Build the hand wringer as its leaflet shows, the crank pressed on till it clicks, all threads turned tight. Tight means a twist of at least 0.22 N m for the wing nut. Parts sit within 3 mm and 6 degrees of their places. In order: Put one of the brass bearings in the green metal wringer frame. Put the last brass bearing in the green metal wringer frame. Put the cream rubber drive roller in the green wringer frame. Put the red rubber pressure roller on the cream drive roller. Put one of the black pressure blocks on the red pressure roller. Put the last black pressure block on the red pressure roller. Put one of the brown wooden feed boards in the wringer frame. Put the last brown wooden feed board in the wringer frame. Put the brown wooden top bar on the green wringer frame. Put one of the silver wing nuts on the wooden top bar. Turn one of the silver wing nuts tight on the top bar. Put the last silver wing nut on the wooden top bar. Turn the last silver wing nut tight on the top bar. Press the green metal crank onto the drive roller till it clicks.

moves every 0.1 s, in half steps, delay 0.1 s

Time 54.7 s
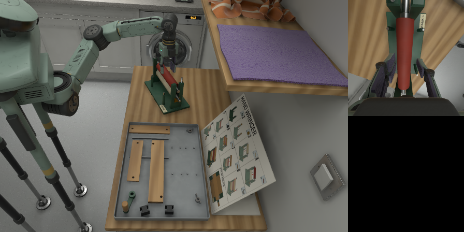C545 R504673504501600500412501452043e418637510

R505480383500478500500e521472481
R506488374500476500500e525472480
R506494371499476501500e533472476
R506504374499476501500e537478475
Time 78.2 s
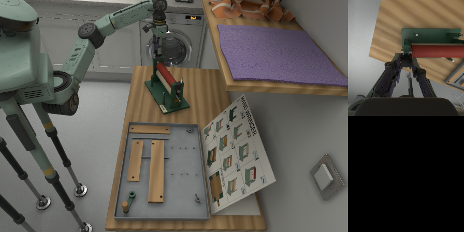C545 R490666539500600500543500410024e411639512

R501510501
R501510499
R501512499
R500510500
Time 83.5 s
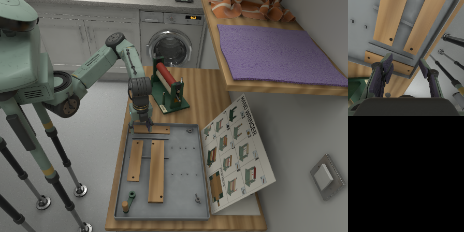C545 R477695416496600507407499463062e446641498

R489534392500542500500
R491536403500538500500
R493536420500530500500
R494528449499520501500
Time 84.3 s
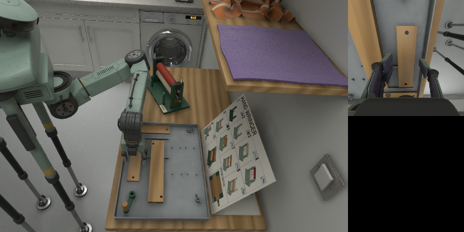C545 R475707388498600509400498499062e470647473

hold
R500508500497500500500
R499520501
R500530503
R500534503e501510504
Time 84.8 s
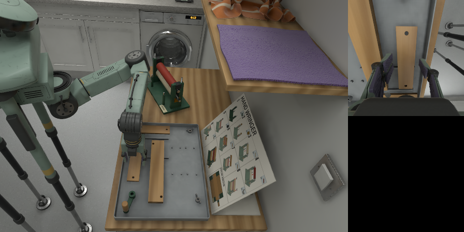C545 R474710388498600508400499499062e471649474

R500530503
R500518503
R499508501
R500502500
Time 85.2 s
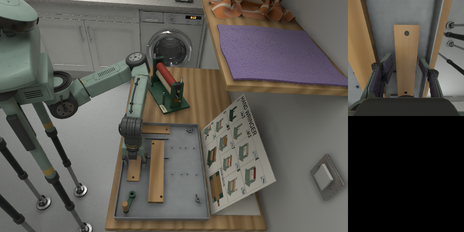C545 R474715389498600508400498499062e471651474

hold
R500500500500500500460
R500500500500500500460
R500500500500500500460
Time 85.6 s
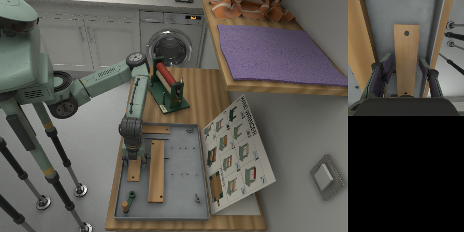C545 R474715389498600508400499499061e471651474

R500500500500500500460
R500500500500500500460
R500500500500500500490
R500500500500500500490
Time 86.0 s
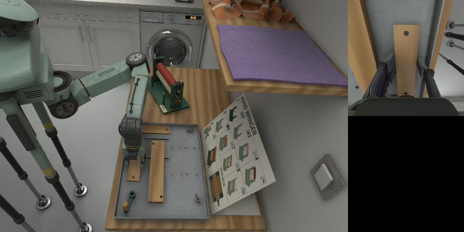C545 R474715389498600508400499499049e471651474

R500500500500500500490
hold
hold
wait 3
R501486501
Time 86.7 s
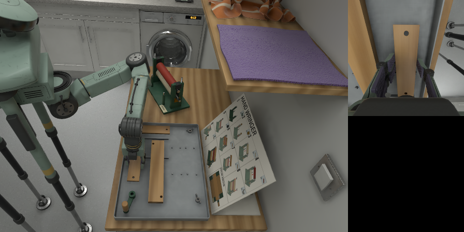C545 R474715389498600508400499499049e471651474

R500470506
R502454517499498499500
R502446536500496497500
R507450568500492494500e447478564
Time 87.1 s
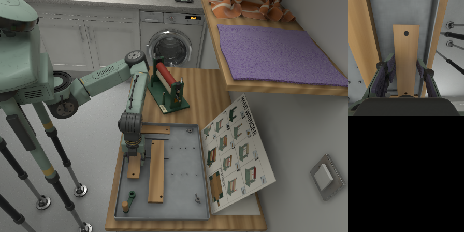C545 R475708392499600507400500498049e467647479

R512460597499488493500e424490589
R513466617498486491500e405502601
R513470623499486490500e396508593
R513468628501486489500e387516587
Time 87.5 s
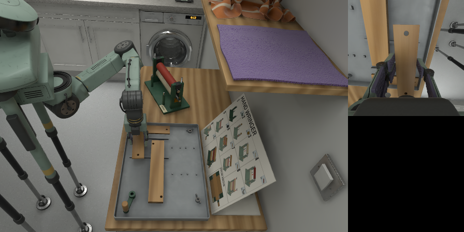C545 R477700410504600506401505490049e453646494

R513468625502486490500e387510572
R514468627502484490500e374484557
R516470626502486490500e379490544
R515468628501486489500e389510535
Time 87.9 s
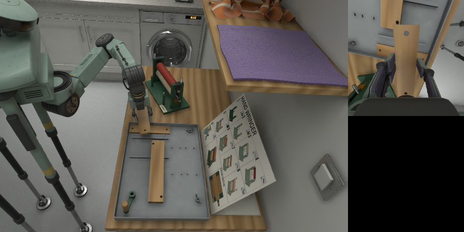C545 R480692442512599506403514478049e420647513

R514468627501484489500e404522527
R514468630503484489500e402494513
R514468627503486489500e408482505
R514470624503486489500e428498503
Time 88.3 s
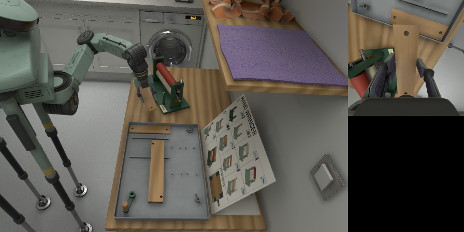C545 R483685470520598508408521467049e398648517

R517474621503486489500e449510503
R517490600503488492500e467514502
R519508569503492495500
R524526545502494496500
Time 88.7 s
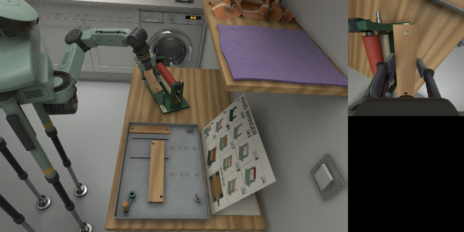C545 R485681491525596511412527460049e391650517

R527540527
R525542516
R518532508
R510516502
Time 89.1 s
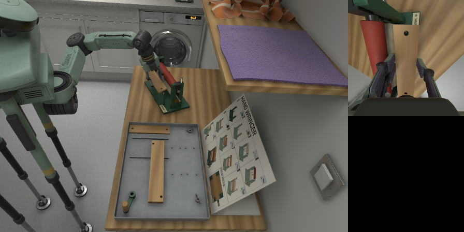C545 R490688499526596512414529458049e392655518

hold
R500500500
hold
R500500500
R503502500
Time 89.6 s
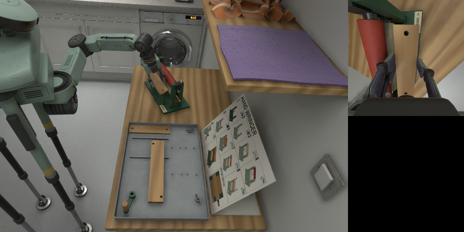C545 R492690499526596512414529458049e393657518

R504506502500500503500
R504508502
R504508502e504496499
R503508500e501496499
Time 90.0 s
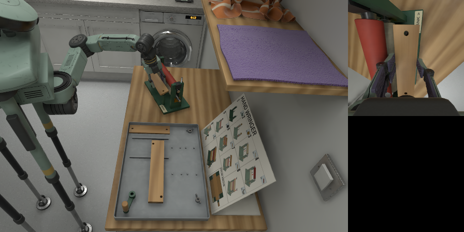C545 R493692500525596512414528458049e394657518

R501508501
R500510500
R500508500
R500504500
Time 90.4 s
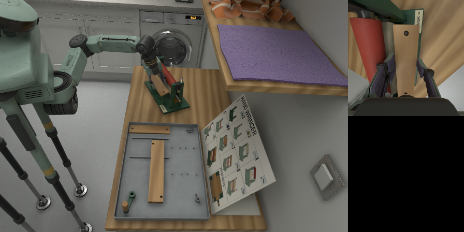C545 R493694500525596512414528458049e394657519

hold
hold
R500500500500500500510
R500500500500500500505
hold
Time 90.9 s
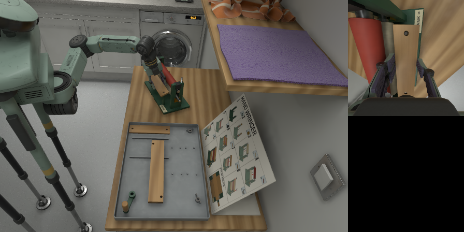C545 R493694500525596512414528458053e394657519

hold
hold
hold
R496488498
R490474495
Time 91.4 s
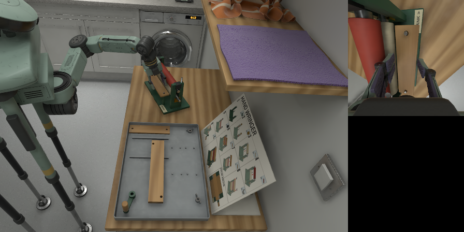C545 R493694500525596512414528458054e394657519

R485460492
R481454488500498503500
R481456485500496503500e495468494
R486466481499492501466
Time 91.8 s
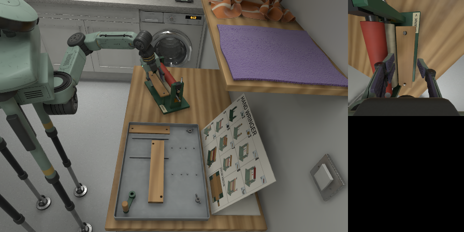C545 R490686498525596513414528458054e393654518

R488482468497484503500
R490500453495476507500
R494520433494462511500
R496536415491450511500e552466489
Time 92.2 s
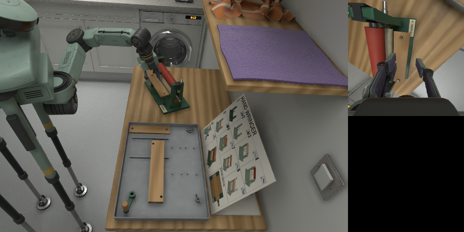C545 R487682489519597514421524444039e397647516

R498542408491446511500e560468486
R497544409488446511500e560476486
R498544411485446508500e557484486
R498544408485444508500e557490486
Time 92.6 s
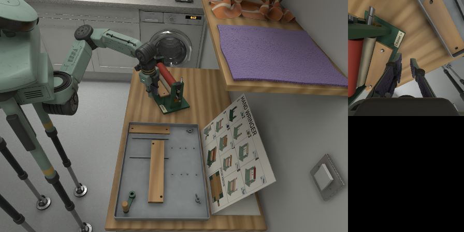C545 R486690472508599513444515419020e407642514

R498542408486444505500e556494485
R499542409484446503500e549498486
R499542421486452502500
R498540435489462502500
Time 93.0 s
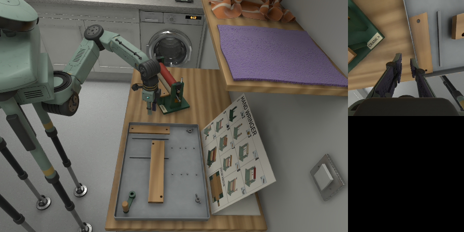C545 R486700452500600504482504402020e419639511

R498532456492474500500
R501520477496486498500
R500508492497494500500
R500502497
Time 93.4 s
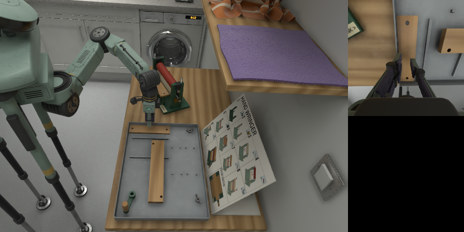C545 R486707442499600499503499400020e425641509

hold
R500500500
R500502500
R500508500
R501516499
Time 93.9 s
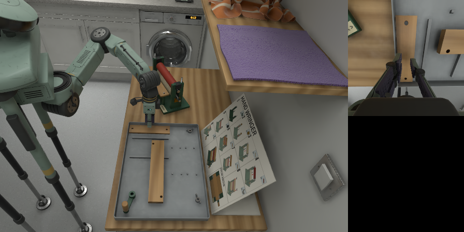C545 R486707441499600498503498400020e425641509

R501524499
R501530499
R500528500e501504501
R500520500e500504503
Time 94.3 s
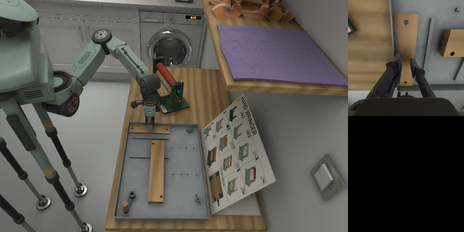C545 R486713441499600498503498400020e427644509

R500514500e500504503
R500510500
R500510500
R503510500
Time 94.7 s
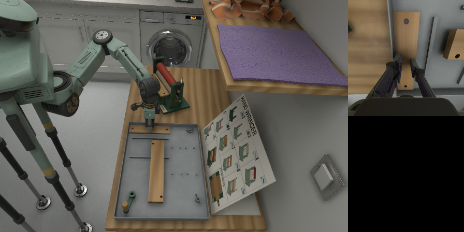C545 R486715441500600498503498400020e427644510

R507510499
R511510498
R517510495
R523510493
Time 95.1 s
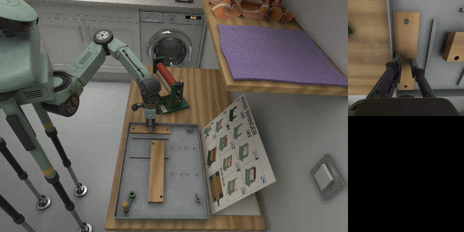C545 R487715441500600498503498400020e429644509

R526510493
R526510493
R526510493
R526510493
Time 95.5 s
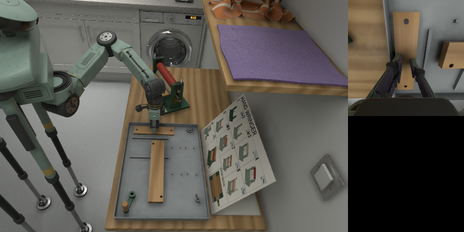C545 R492715439500600499503499400020e433645507

R526510493
R526510493
R526510493
R526510493e517504492
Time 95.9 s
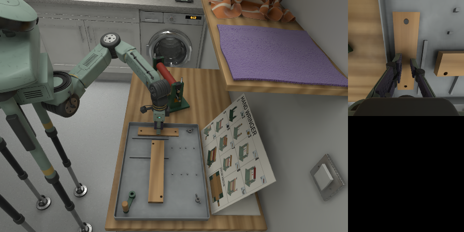C545 R498715438500600498503499400020e437646505

R526510493e518500490
R526510493
R522510494
R516510497
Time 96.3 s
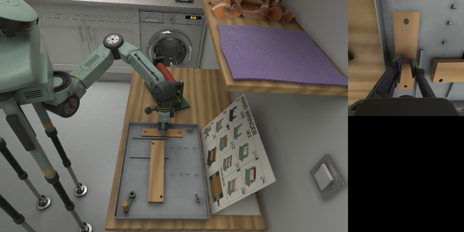C545 R503715436500600498503498400020e441645503

R509510498
R504508499
R501494499
R503480500497500500540
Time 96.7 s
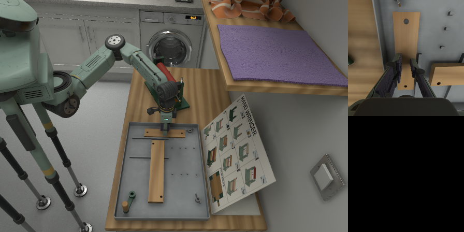C545 R505715436500600499503499400020e443645502

R511464501499500499540
R523460501500500500540
R538468501500500500536
R548478503e524492482
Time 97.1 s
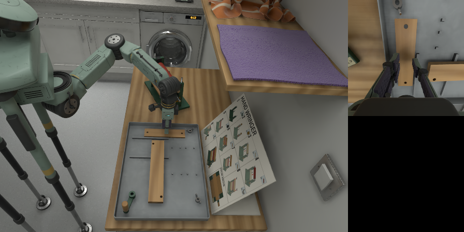C545 R508708436500600498503498400039e444644500

R534496502
R514510501
hold
R501502501
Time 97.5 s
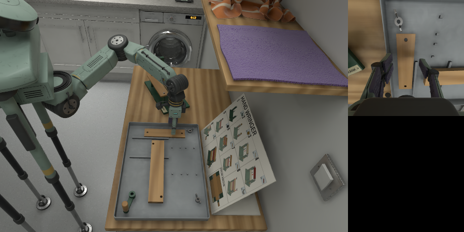C545 R514707436500600498503498400062e447644498

hold
hold
R500512500
R503524500
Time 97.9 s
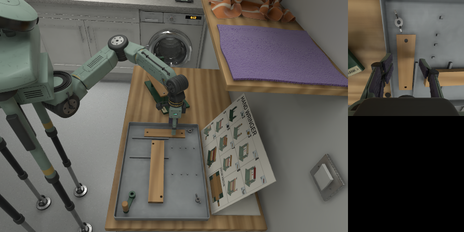C545 R515708437500600498503498400062e447644498

R503534500
R501538499
R499530499
R499520499e501502499
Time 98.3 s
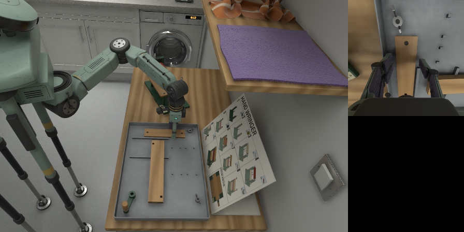C545 R515715436500600498503498400062e448647499

R500510500
hold
hold
R500500500500500500460
R500500500500500500460
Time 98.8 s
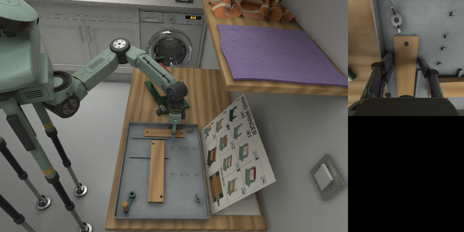C545 R515717436500600498503498400062e448648499

R500500500500500500460
R500500500500500500460
R500500500500500500460
R500502500500500500490
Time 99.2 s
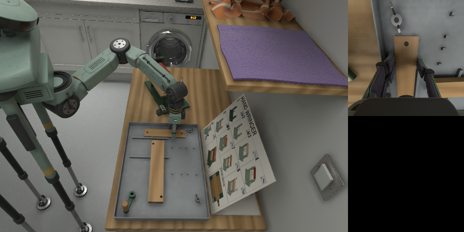C545 R515717436500600498503498400050e448648499

R500502500500500500490
R500502500500500500490
hold
hold
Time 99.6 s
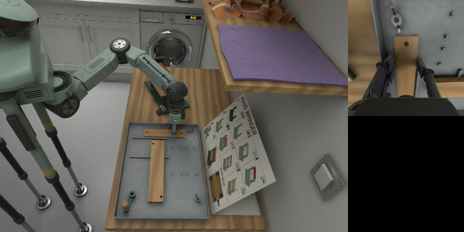C545 R515717436500600498503498400049e448648499

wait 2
R499486501
R497468503
R491446508499504501500
R479436519499508501500
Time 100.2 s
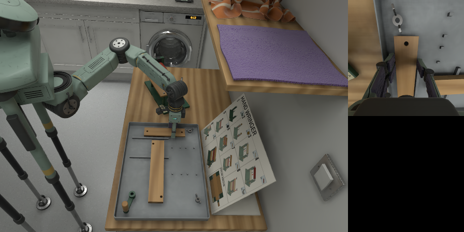C545 R514712437500600497503497400049e447646499

R457440539497512500500e445474528
R436446560496518501500e418482544
R423448576494526503500e402496550
R423452582493528504500e400506547
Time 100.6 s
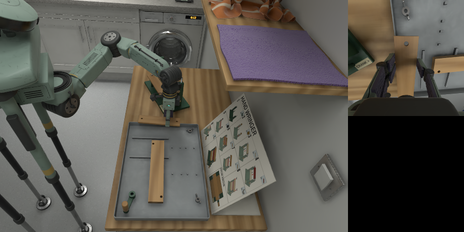C545 R503699447500600495491495401049e430642508

R428450588493530504500e404514540
R440444591493534504500e418514528
R452440596493538504500e434512519
R469436597491538505500e454490506
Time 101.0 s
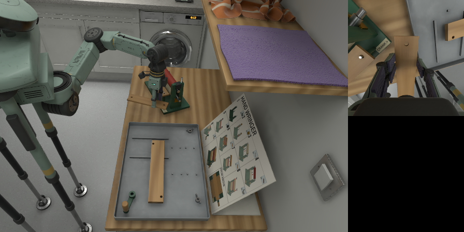C545 R489687466497599489467489406049e411645514

R495434596493540507500e483468493
R516432593493542507500e518470487
R539434589493542507500e547462477
R558440580495538507500e571458466
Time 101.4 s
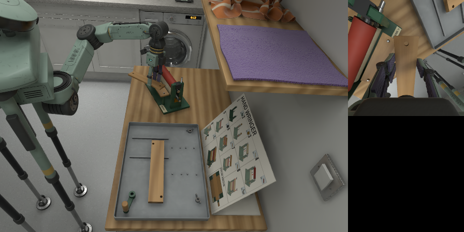C545 R488674485490598485444482419049e410641513

R574446571497536505500e591448451
R583464560498532504500e597440435
R588492553498530504500e603454427
R585520544500526503500e606484430
